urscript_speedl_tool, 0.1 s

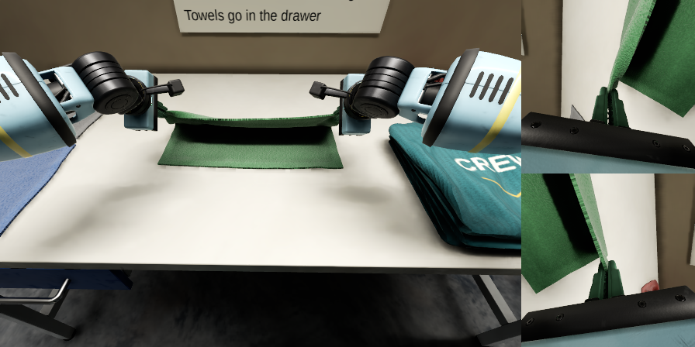R 185 324 504, -1 69 72, 2 -72 69, 3. L -239 322 518, 1 69 73, -2 73 -69, 4. Base. Head 0 46. Camera 1215, 0 72 70, 100 0 0

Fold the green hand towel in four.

speedl(in_tool([-0.003, -0.107, -0.011, 0.06, 0.00, 0.01]), a=5) # right
rq_move(255) # right
speedl(in_tool([0.000, 0.095, -0.013, -0.04, -0.06, 0.05]), a=5) # left
rq_move(251) # left
set_base([0.000, 0.000, 0.00])
set_head([0.00, 0.00])
